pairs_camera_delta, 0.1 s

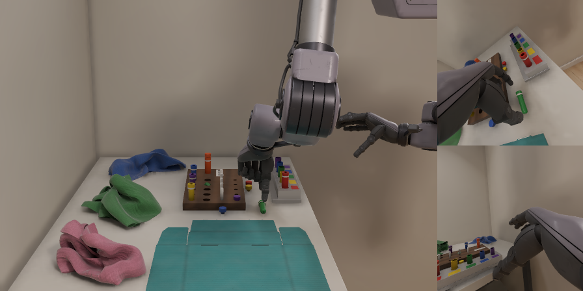R 360 -23 1667, -89 44 5, -36 -78 52, 96, tips 15 -12 123, 26 105 124, 5 106 125, -16 106 122, -40 102 103. L 105 110 1470, 0 97 25, 13 25 -96, 43, tips 15 -7 124, 24 -85 126, 5 -43 74, -11 -40 66, -27 -38 59. Base. Camera 533, 0 -97 -25

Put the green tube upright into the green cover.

R: position x=+0 y=+0 z=+0 thumb thumb_x=+0 thumb_y=+0 thumb_z=+0 index index_x=+0 index_y=+0 index_z=+0 middle middle_x=+0 middle_y=+0 middle_z=+0 ring ring_x=+0 ring_y=+0 ring_z=+0 | L: position x=+0 y=-1 z=+1 rotation rx=-0.4 ry=+2.0 rz=+0.2 grip=-1 thumb thumb_x=+0 thumb_y=-1 thumb_z=+0 index index_x=+0 index_y=+1 index_z=+0 middle middle_x=+0 middle_y=+0 middle_z=+0 ring ring_x=+0 ring_y=+0 ring_z=-1 little little_x=+0 little_y=+0 little_z=+0
